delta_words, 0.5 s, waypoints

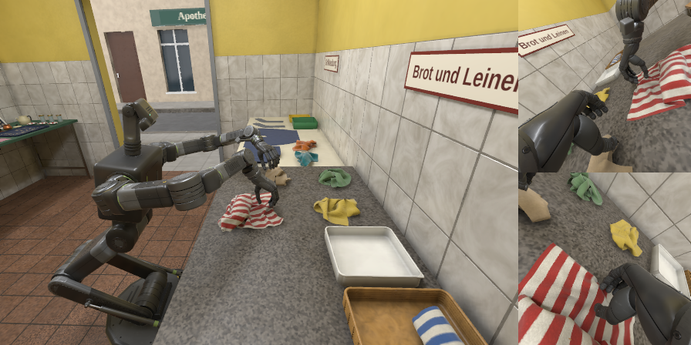R 10 560 943, -10 99 0, 99 10 3, 28, tips 15 25 124, 21 67 125, 4 70 125, -12 70 121, -27 72 110. L 31 499 1174, 21 91 -35, -48 41 78, 50, tips 15 -14 125, 21 -79 125, 4 -79 125, -13 -80 122, -28 -81 109. Base. Camera 604, -1 41 91, 100 3 0

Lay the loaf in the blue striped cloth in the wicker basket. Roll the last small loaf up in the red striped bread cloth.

R left 1 down 13 near 6 open 1t500499500i500501501m500499501r500500500l500500500 L right 0 open 1t500500500i500500500m500500500r500500500l500500500 B500500500
